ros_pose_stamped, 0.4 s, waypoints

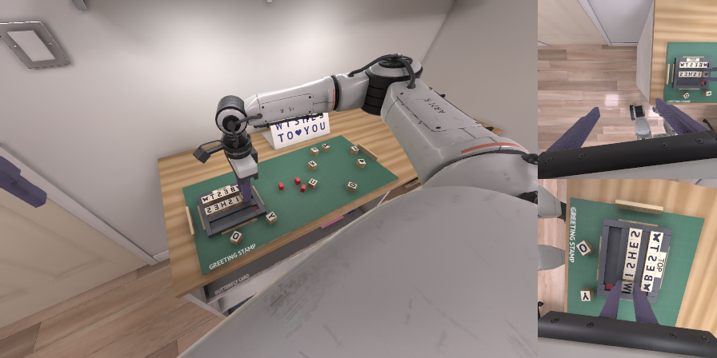R 457 -183 52, 0 0 -100, 99 -15 0, 25. L 440 199 297, 0 0 -100, 0 -100 0, 128. Base. Camera 135 -46 492, 55 -39 -74, -58 -82 0
right_pose: {position: {x: 0.4567, y: -0.1826, z: 0.0517}, orientation: {x: -0.759, y: -0.651, z: 0.002, w: 0.001}}
right_gripper: {position: 0.0252}
left_pose: {position: {x: 0.4403, y: 0.1993, z: 0.2971}, orientation: {x: 1.000, y: 0.000, z: 0.000, w: 0.000}}
left_gripper: {position: 0.1280}
base: {forward: 0.0000, left: 0.0000, turn_left: 0.000}

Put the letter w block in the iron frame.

right_pose: {position: {x: 0.4572, y: -0.1806, z: 0.0410}, orientation: {x: -0.759, y: -0.651, z: 0.002, w: 0.001}}
right_gripper: {position: 0.0402}
left_pose: {position: {x: 0.4401, y: 0.1994, z: 0.2972}, orientation: {x: 1.000, y: 0.000, z: 0.000, w: 0.000}}
